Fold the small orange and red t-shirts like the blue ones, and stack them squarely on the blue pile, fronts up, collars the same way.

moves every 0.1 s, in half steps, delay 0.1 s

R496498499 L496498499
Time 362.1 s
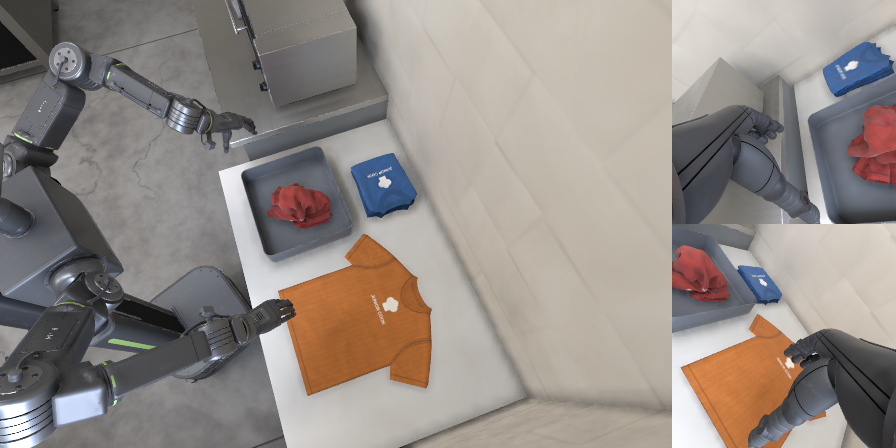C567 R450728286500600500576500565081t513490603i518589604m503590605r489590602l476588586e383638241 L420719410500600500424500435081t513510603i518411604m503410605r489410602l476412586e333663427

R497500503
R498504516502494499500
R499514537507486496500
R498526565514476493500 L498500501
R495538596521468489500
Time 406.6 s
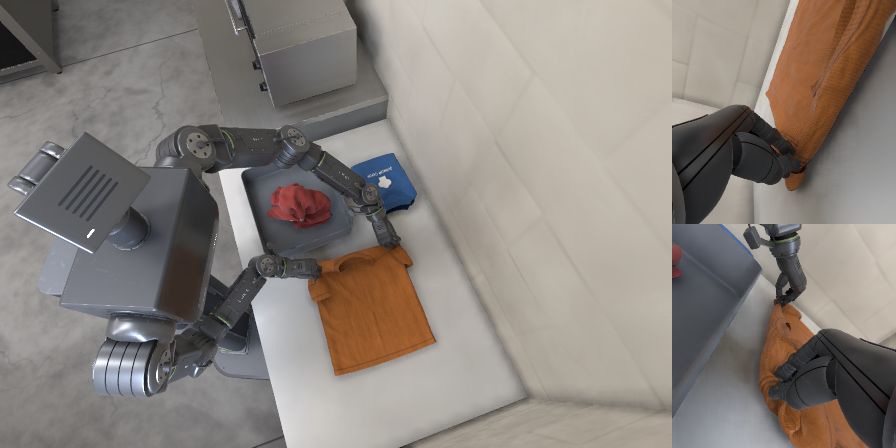C567 R468795335526597503596474512000t513532605i518545606m503543607r489539603l477540592e401737266 L532795357545589490485519597000t516466604i519454607m504469600r490462603l477460592e456712399

hold
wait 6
Rt507544469i496471484m501486491r500501500l499502500 Lt504459470i495531482m500502498r500498500l499499500
Rt503526486i499489495m500499496r500508501l497510501 Lt500477487i498513494m499489503r499492500l498493501
Rt500496499i500510500m500515499r500520500l498519501 Lt497507500i499490500m499473505r498478501l498479501
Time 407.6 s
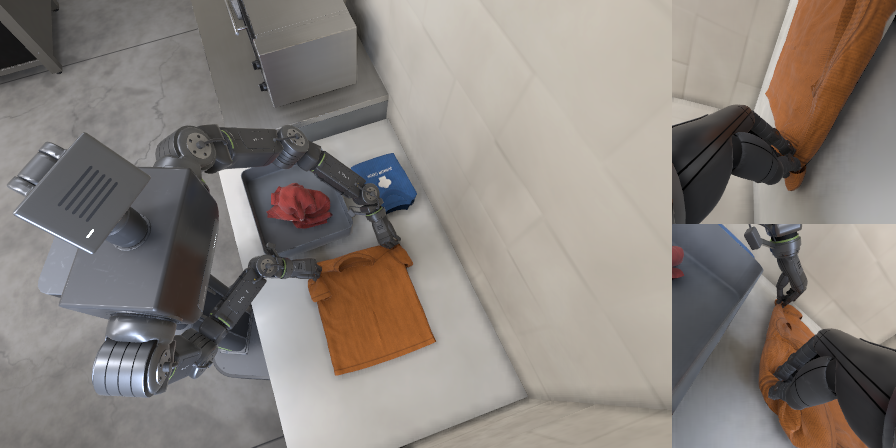C567 R468795335526597503596474513000t513532605i518545606m503543606r489540603l477541592e401737265 L532795358545589490485519597000t516465604i519454607m504468600r490461603l476459592e456712399

Rt499480500i499519499m500518499r500522500l500523500 Lt496523501i499482499m499470505r499478500l500478500
Rt499476501i498520498m500518500r501514499l502517499 Lt496528502i499481498m500475503r501486499
Rr501509499 Lt498519500i500488498m500487500r502491499l501492499
Rt500494500i500505499m500505500l501504499 Lt500506500i500496499m500495500l501495499
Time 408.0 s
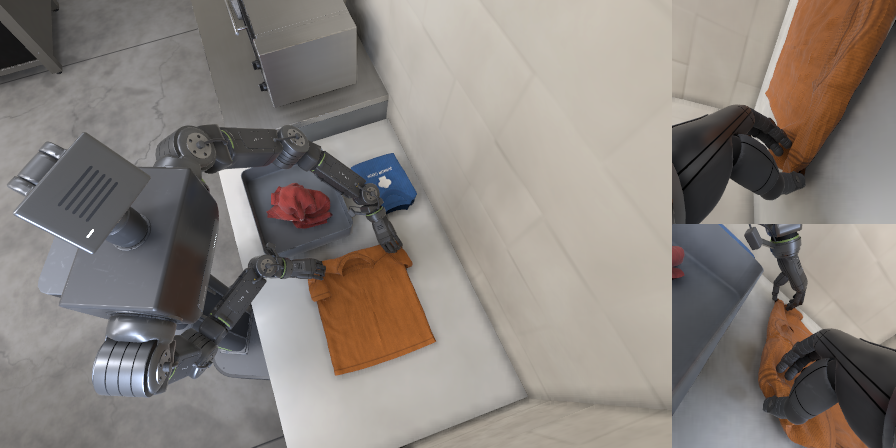C567 R468795335526597503596474513036t512515605i517564605m503563605r489562603l476565592e401737265 L532795358545588490485519597037t512485605i518435606m503437605r489439602l476437592e456712399

Ri500499500m500501500 Li500501500m500499500r500496500
Rt500501500 Lt500499500
Rt500501500r500501500 Lt500499500
Lt500499500
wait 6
R499496498e509502496 L499494498
R499494498e512502495
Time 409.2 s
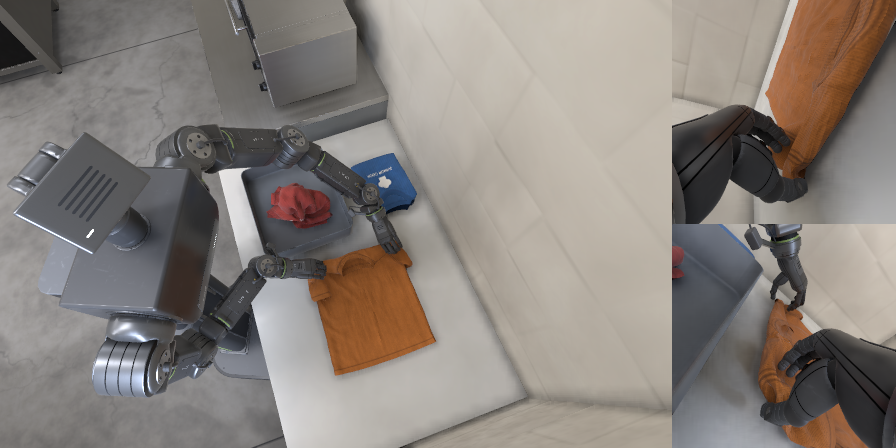C567 R468795335526597503596474513040t512513605i517565605m503566605r490566602l477567592e401737265 L532795358545589490485519597040t513487604i518435605m503434605r489434602l477433592e456712399

hold
hold
L498496500
hold
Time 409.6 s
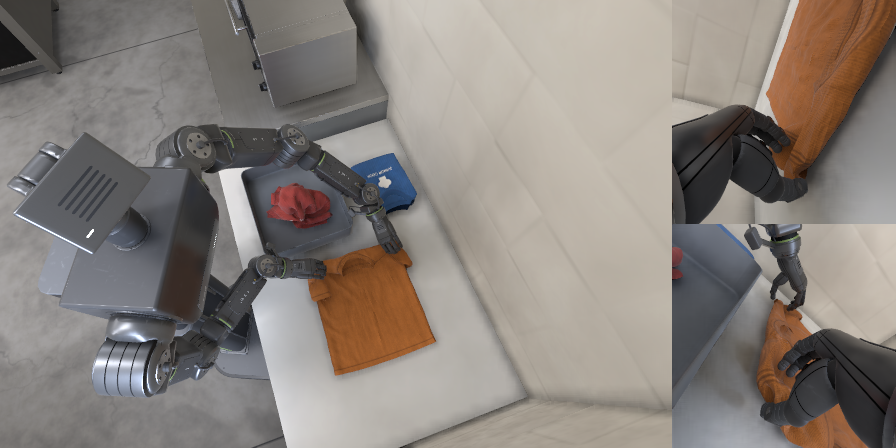C567 R468794335526597503596474513040t512513605i517565605m503566605r490566602l477567592e402737264 L532794357545589490485519597040t513487604i518435605m503434605r489434602l477433592e456712399

hold
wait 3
L499498496
hold
hold
